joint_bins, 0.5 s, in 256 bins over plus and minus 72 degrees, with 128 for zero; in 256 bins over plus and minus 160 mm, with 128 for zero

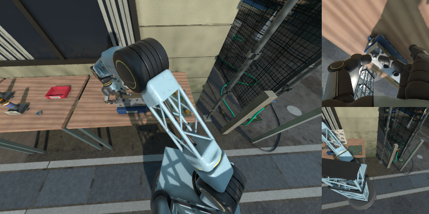R joints -60 45 1 78 -1 57 92, 452 688 955, 0 0 -100, 86 -52 0, 16, tips 0 -22 158, 30 98 174, 0 17 160, -30 110 169. Torso joints 486. Base. Camera 11 220 1626, 56 13 -82, 23 -97 0

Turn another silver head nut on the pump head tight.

130 128 131 128 125 128 117 37 128 127 128 128 147 116 128 130 128 128 139 119 128 128 128 128
